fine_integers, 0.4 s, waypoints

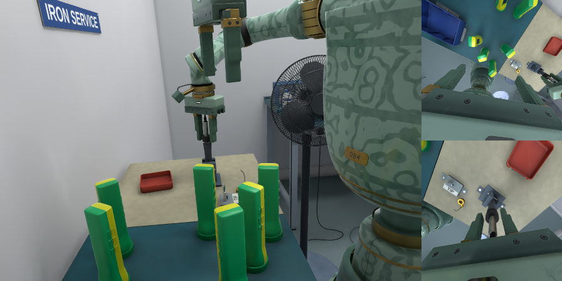R 354 -358 145, 1 0 -100, 58 -81 1, 38. L 411 -26 358, 0 0 -100, 0 -100 0, 110. Base. Camera 564 434 400, -26 -92 -31, -95 29 -7
35382,-35790,14515,29872,9592,67,3777,41110,-2576,35823,-31411,2,25,11000,0,0,0

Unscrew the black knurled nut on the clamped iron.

35313,-35835,14467,31150,-4250,36,3777,41089,-2588,35840,-31413,5,15,11000,19,1,0
